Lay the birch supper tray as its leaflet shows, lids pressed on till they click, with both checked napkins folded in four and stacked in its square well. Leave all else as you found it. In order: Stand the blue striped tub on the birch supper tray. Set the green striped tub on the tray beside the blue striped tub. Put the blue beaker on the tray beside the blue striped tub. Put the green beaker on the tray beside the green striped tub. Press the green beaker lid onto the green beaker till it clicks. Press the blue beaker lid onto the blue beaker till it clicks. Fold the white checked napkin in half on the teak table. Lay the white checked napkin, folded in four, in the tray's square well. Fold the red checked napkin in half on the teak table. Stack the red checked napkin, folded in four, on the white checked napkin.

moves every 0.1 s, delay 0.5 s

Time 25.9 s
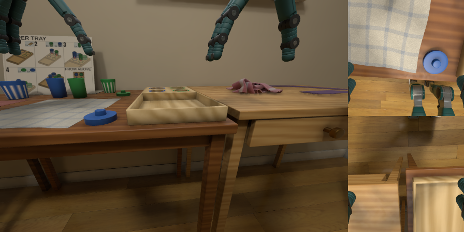C520 R541494308501600500401501487126t500425646i512574647m488574647e613448296 L440490318500600500599500512126t500575645i512426647m488426647e385444269 E492520

hold
R500498500 L500498500
R500493500e499501502 L500493500e500502502
R500486500e498500503 L500486500e500501504
R500481500e498495503 L500480500e501496503
R500478500501500500500e497492502 L500478500501500500500e502492503
R500480499e498490501 L500480499e501490501
R500480500e498487500 L500479500e502487501
R500481500e498486500 L500480500e502486501
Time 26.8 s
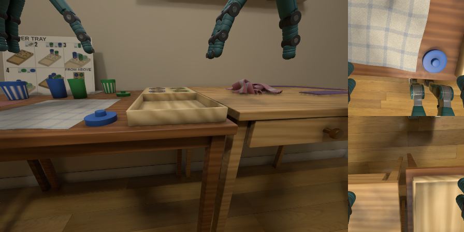C520 R541493308501600500401501487126t500425646i512574647m488574647e613449296 L440489318500600500599500512126t500575645i512426647m488426647e385446270 E492520

R500479500e498484499 L500479500e502484500
R500478500e499481497 L500478500e502481499
R500476500501500500500e499480497 L500477500e503479498
R500480500e499483497 L500480499e502482498
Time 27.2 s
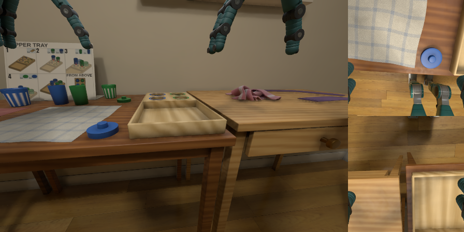C520 R541491307501600501401501487126t500425646i512574647m488574647e612454296 L440487317500600501599500512126t500575645i512426647m488426647e386450270 E492520

R500481499e500483496 L500481499501500500500e502482498
R500480500e499481495 L500480500e503481496
R500478500e499480495 L500478500e504479497
R500481500e499482495 L500480500e504481497
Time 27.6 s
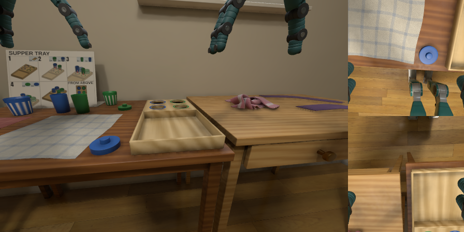C520 R542492306501600501401501487126t500425646i512574647m488574647e611456294 L441487316500600501599500512126t500575645i512426647m488426647e387453268 E492520

R500486499e499486495 L500486499e504485497
R500485500e499485494 L500485500e505484496
R500484500e498485493 L500484501500500500500e506483495
R500489500499500500500e498488492 L500490501499500500500e507485494
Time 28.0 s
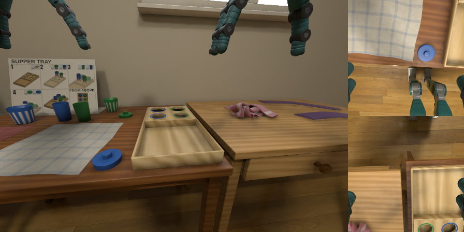C520 R542492304501600502401501487126t500425646i512574647m488574647e611458291 L441487314500600502599500512126t500575645i512426647m488426647e388455266 E492520

R500496501e498494493 L500498501e506491495
R499503502499500500500e498501498 L500504501499500500500e503500499
hold
hold
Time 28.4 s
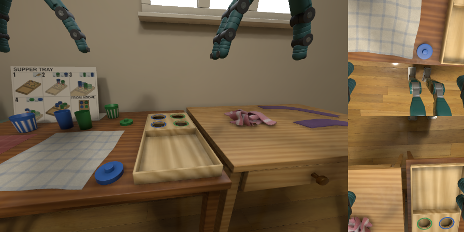C520 R542495303501600502401501487126t500425646i512574647m488574647e611461288 L441489313500600502599500512126t500575645i512426647m488426647e390457263 E492520

hold
hold
E494502
E473512
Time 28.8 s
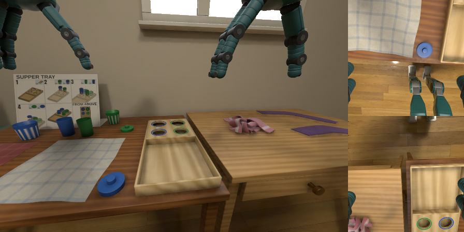C520 R542502303501600499401501487126t500425646i512574647m488574647e610465285 L441497313500600499599500512126t500575645i512426647m488426647e392460261 E492520

E443525
E416537
E406542
E417537
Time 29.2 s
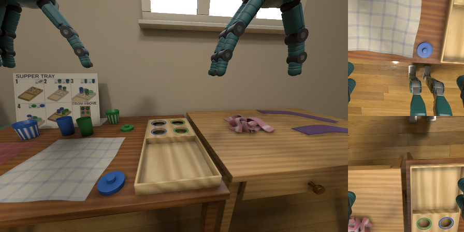C520 R542501303501600500401501487126t500425646i512574647m488574647e609465285 L441496313500600500599500512126t500575645i512426647m488426647e392460261 E492520

E446524
hold
hold
hold
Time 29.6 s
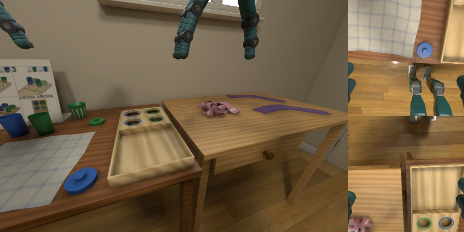C526 R521498310501600500407501463126t500425646i512574647m488574647e591462309 L421493294500600500593500536126t500575645i512426647m488426647e387458232 E478526

hold
hold
hold
E501500
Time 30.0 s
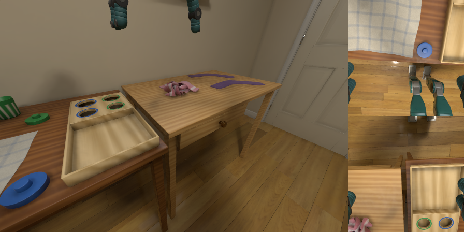C532 R501495312501600500418501442126t500425646i512574647m488574647e569460327 L407491273500600500582500557126t500575645i512426647m488426647e388455205 E464532

E515500
E540500
E573500
E604500
E629500
E645500
E649500
